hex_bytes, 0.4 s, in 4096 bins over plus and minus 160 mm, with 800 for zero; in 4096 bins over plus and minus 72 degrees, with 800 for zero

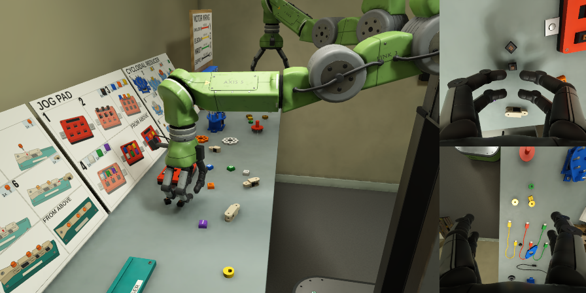R 204 239 1339, 0 100 0, -100 0 8, 126, tips 18 -74 147, 18 74 147, -18 74 147, -18 -74 147. L -82 411 662, 1 100 0, 40 0 92, 19, tips 18 17 131, 18 -17 130, -18 -17 131, -18 17 131. Base. Camera 445, 0 40 92, 100 1 0

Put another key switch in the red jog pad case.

80080080080080080000080080080080080080080080080080080080080581290F80480876BDA7800800800800800800800800800800800800800800800
